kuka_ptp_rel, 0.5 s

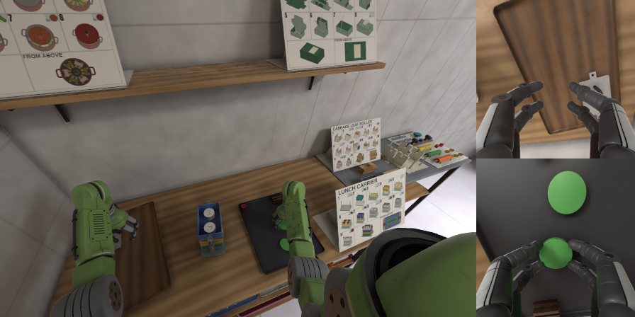R joints 26 1 36 58 141 117 34, 477 -390 881, 0 0 -100, 17 99 0, 38, tips 19 -26 146, 18 27 146, -18 27 146, -18 -27 146. L joints 10 14 50 39 134 129 24, 589 288 1000, 0 0 -100, 15 99 0, 40, tips 18 28 146, 18 -28 146, -18 -28 147, -18 28 147. Torso joints 835. Base. Camera 115 -28 1692, 72 -25 -65, -32 -95 0

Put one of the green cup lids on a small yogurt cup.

R: PTP_REL {A1 -7.12, A2 -4.41, A3 12.17, A4 3.20, A5 -11.18, A6 17.76, A7 -4.55}
R: GRIP(23.2)
L: PTP_REL {A1 -0.02, A2 0.16, A3 -0.14, A4 -0.09, A5 0.04, A6 -0.07, A7 0.06}
L: GRIP(40.1)
